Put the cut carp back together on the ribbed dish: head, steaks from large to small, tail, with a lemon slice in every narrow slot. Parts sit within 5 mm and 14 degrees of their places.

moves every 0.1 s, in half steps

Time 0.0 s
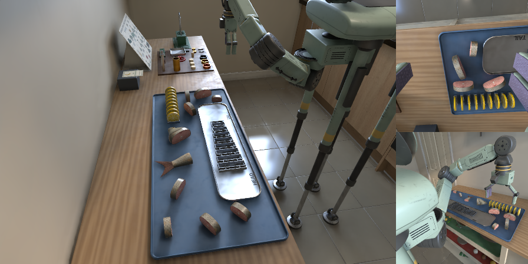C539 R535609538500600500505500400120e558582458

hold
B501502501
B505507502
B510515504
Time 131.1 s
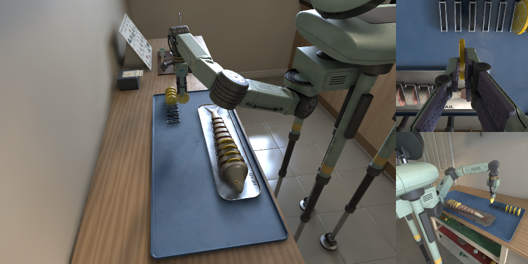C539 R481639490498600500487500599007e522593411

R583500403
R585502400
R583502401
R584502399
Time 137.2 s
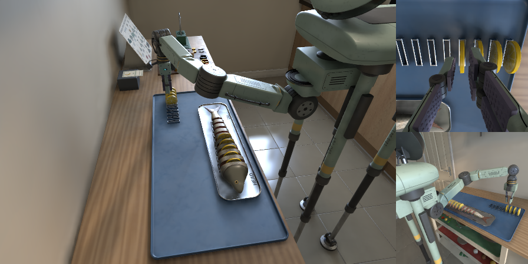C539 R459649519500600500487500599018e508602444

hold
R504508500
R509516501
R512532503
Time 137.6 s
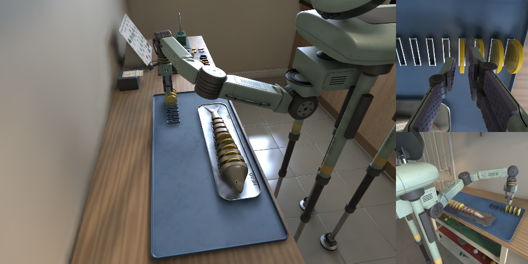C539 R461651519500600500487500599018e508602443

R514540504
R511538502
R504526500500500500490
R502516501
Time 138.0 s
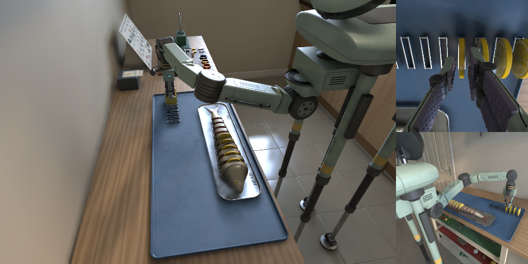C539 R462658519500600500487500599015e507605441

R500508500
hold
hold
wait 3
R500488500
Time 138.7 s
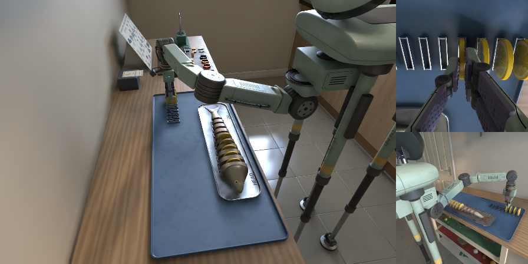C539 R462659519500600500487500599007e507606441

R500472500
R502442501
R504422498
R514420485
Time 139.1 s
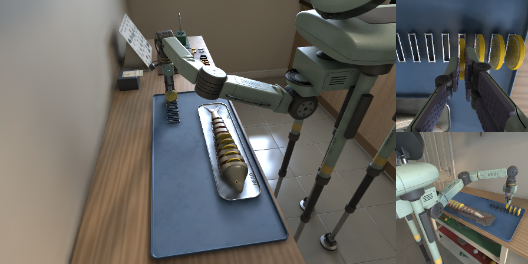C539 R463648519500600500487500599007e509601442

R528436466
R550464442
R568484420
R577498409
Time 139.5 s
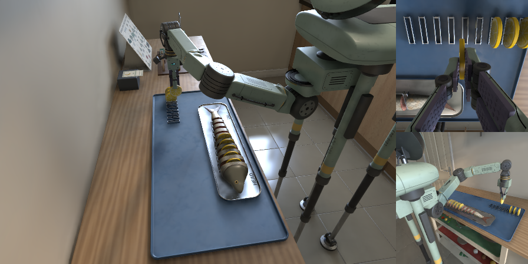C539 R472640508499600500487500599007e514595429

R581500404e545498389
R584500402e551504391
R585500400
R584500402
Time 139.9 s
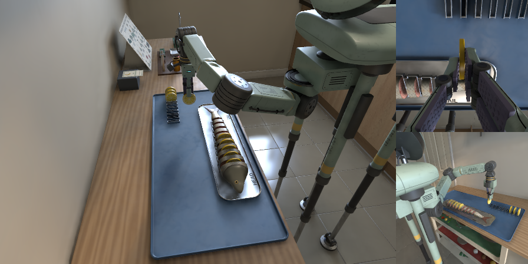C539 R489639489499600500487499599007e524595407

R586502403
R587502401
R585500400
R584500402e590532415
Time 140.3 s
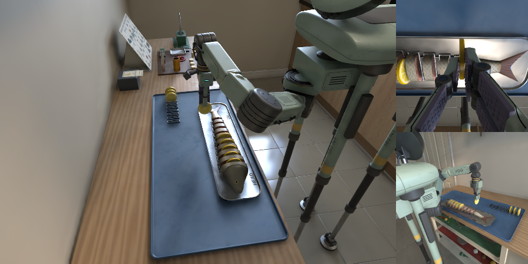C539 R506639469499600501487499599007e541597387

R580502409
R568510420e590526438
R552522438e588504456
R532546463e562506472
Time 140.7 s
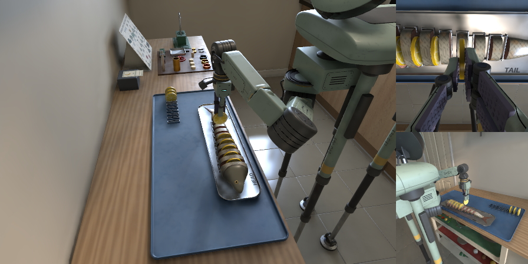C539 R519641454499600501487499599007e560602374

R516566482
R503560495
R501540498
R500520500
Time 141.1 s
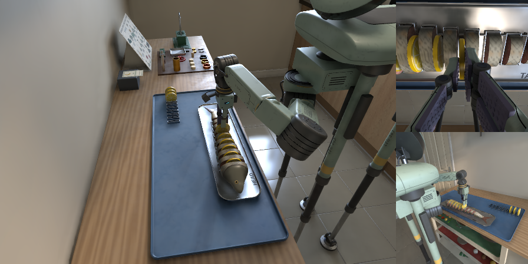C539 R522652450500600500487500599007e564606371

hold
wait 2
R500500500
R500502500
R500506500
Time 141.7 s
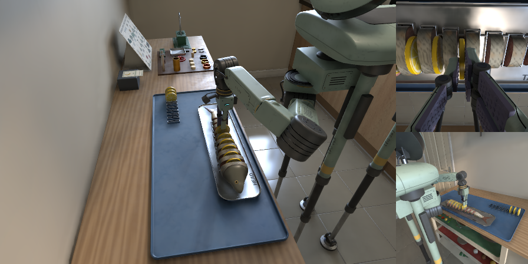C539 R522654450500600500487500599007e564606371

R500510500
R500510500
R500510500
R500510500
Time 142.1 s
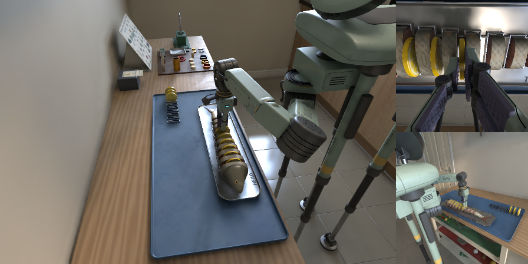C539 R522656450500600500487500599007e564607371

R500512500
R502508501
hold
hold
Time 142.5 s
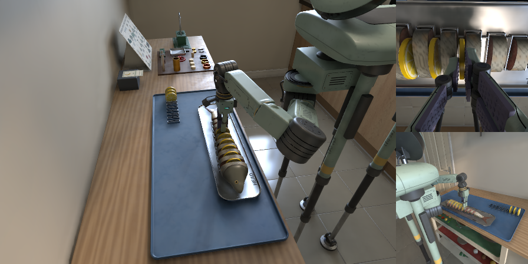C539 R522657450500600500487500599007e564608371

hold
R498500499500500500506
hold
hold
hold
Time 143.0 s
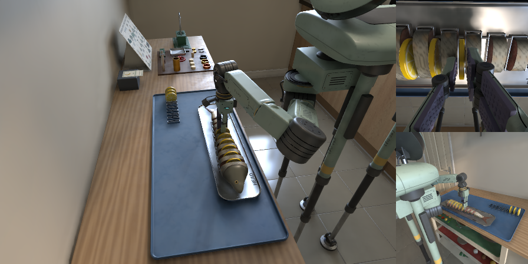C539 R522657450500600500487500599013e564608371

hold
hold
R502486501500500500505
R499472502
R490460513
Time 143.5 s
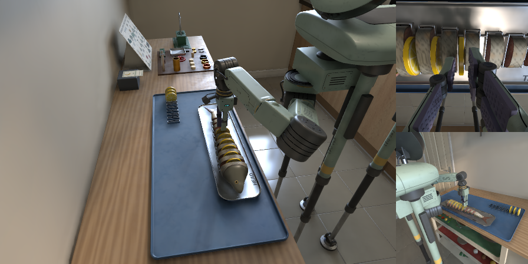C539 R522654450500600500487500599018e564607371

R476460527
R455472554
R435490578
R423500594
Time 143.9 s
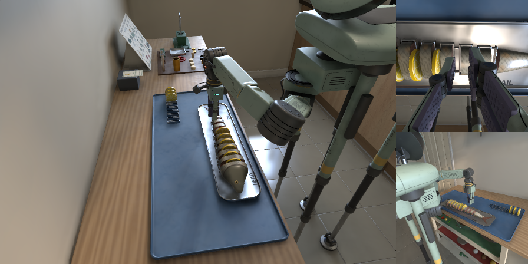C539 R512649463501600500487500599018e551599379

R417502599e393480585
R412500603e395488593
R413502602
R412502603
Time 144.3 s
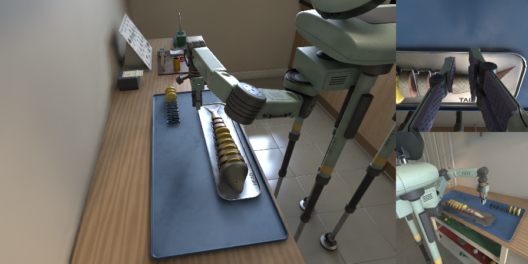C539 R494649483501600500487500599018e531596398

R412502603
R412502603
R412502603
R413502602
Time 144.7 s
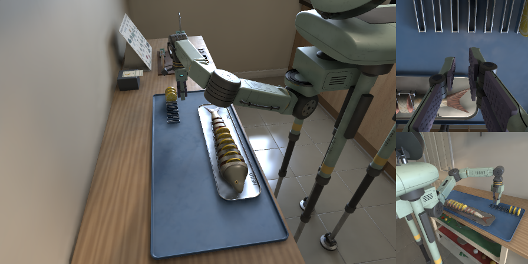C539 R477649504501600500487500599018e516596420

R413502602
R420502594
R430502583
R449502560
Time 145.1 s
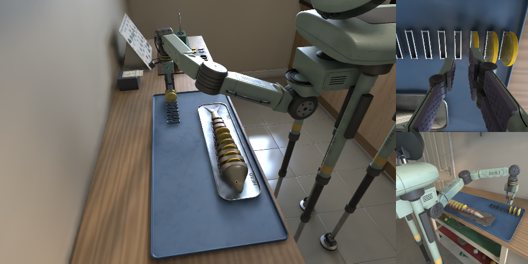C539 R461649523501600500487500599018e509599445

R468502537
R483502516
hold
hold
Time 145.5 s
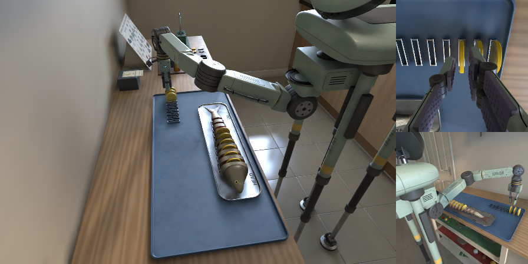C539 R458649526500600500487500599018e508600452

hold
R504508500
R511516502
R515530502
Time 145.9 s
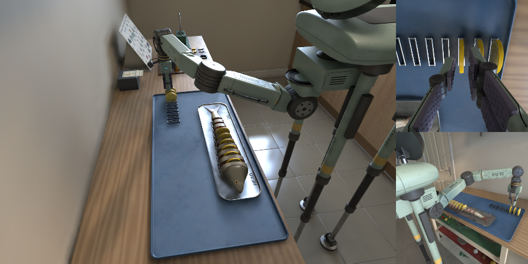C539 R460651526500600500487500599018e508601451

R513540501
R509538501
R504526500500500500490
R502514501
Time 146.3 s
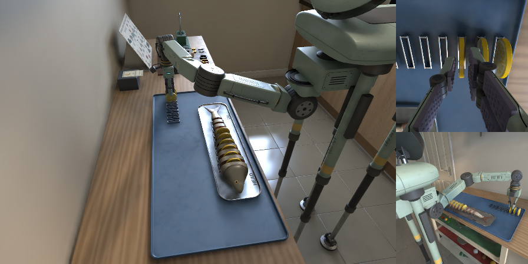C539 R462658527500600500487500599014e507603449

R500508500
R500504500
hold
hold
R500490500
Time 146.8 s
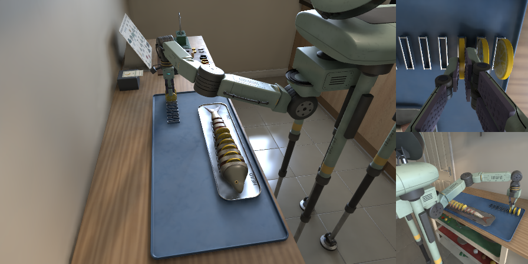C539 R461659527500600500487500599007e507604449

R500472500
R500442500
R502422497
R514420485
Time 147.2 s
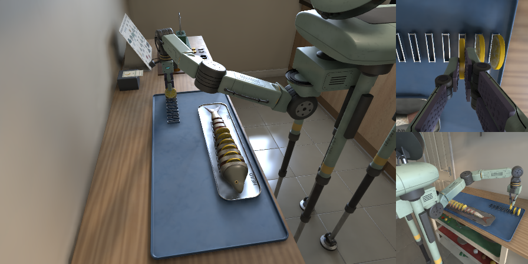C539 R462648526500600500487500599007e509599450

R529438469
R549462443
R566482423e523482402
R577496409e530490387
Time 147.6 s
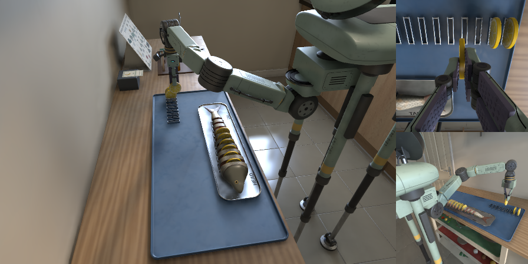C539 R469640518499600500487500599007e513593437

R583500403499500497500
R585500404
R584500406e539520395
R584500406e540534398
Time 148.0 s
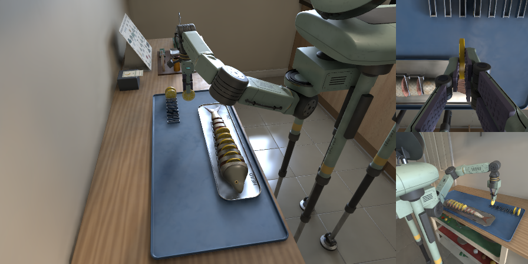C539 R488639497499600500487500599007e521593413

R582502405e551526402
R583502403e566514405
R586500403e580508406
R586500403e591506410
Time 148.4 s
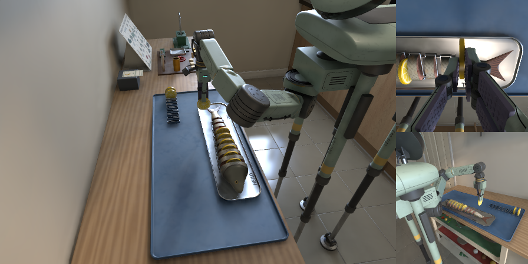C539 R503639480499600500487499599007e535597393

R580502409
R569510423
R554522439
R532546463
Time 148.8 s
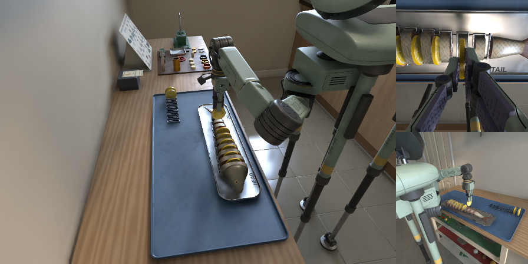C539 R519641461499600500487500599007e551601379

R513564482
R503560495
R501542498
R500520500
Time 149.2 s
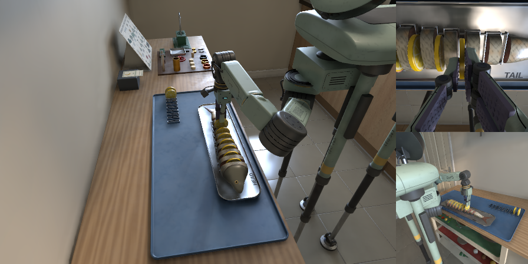C539 R521653459500600500487500599007e553607376

hold
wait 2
R500500500
R500504500
R500508500
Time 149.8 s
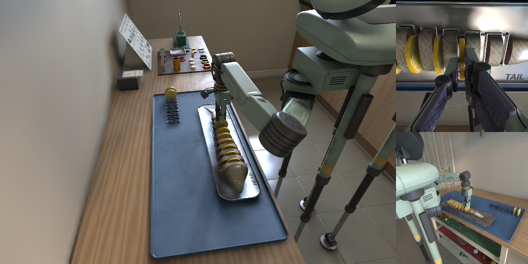C539 R521654459500600500487500599007e553607376

R500510500
R500510500
R500510500
R500510500
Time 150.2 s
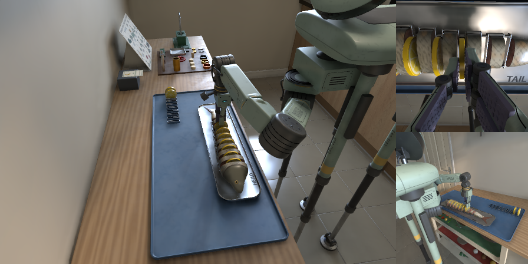C539 R521656459500600500487500599007e553608375

R500510500
R500508500
hold
hold
